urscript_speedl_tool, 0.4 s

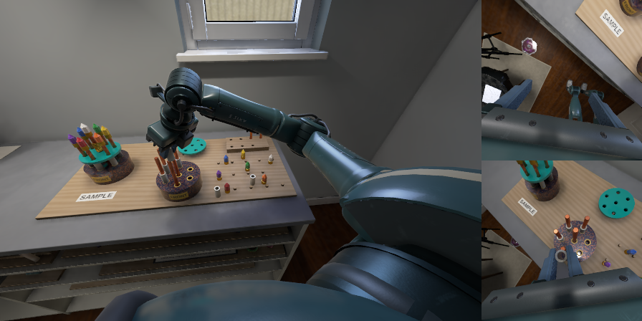R -201 278 368, -47 85 24, 49 2 87, 19. L -542 193 95, 0 100 0, 85 0 52, 110. Base. Head -32 40. Camera 490, 0 65 76, 100 0 0

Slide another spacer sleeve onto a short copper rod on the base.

speedl(in_tool([0.006, 0.001, 0.044, -0.01, 0.00, -0.01]), a=5) # right
rq_move(225) # right
speedl(in_tool([0.000, 0.000, 0.000, 0.00, 0.00, 0.00]), a=5) # left
rq_move(0) # left
set_base([0.000, 0.000, 0.000])
set_head([0.00, 0.00])
